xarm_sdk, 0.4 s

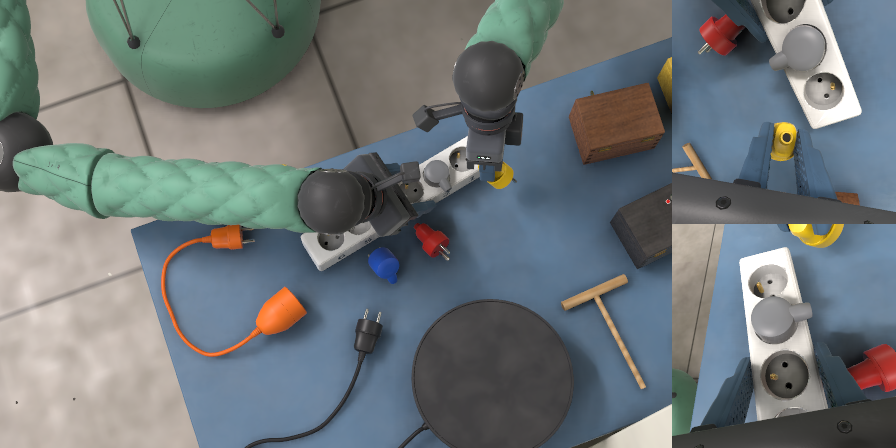R 854 131 835, -9 63 -77, 99 14 0, 55. L 879 233 889, 23 -2 -97, -82 53 -21, 20. Camera 1304 -104 2395, -28 7 -96, 39 92 -5
right.set_servo_cartesian([853.8, 130.6, 834.8, 179.7, -39.3, 98.2])
right.set_gripper_position(422)
left.set_servo_cartesian([879.0, 233.0, 888.9, -167.8, 6.0, -121.2])
left.set_gripper_position(157)

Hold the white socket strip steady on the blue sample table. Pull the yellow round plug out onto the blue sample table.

right.set_servo_cartesian([853.9, 130.5, 834.0, 179.8, -39.2, 98.2])
right.set_gripper_position(345)
left.set_servo_cartesian([893.6, 238.8, 854.8, -170.4, 20.6, -133.0])
left.set_gripper_position(4)
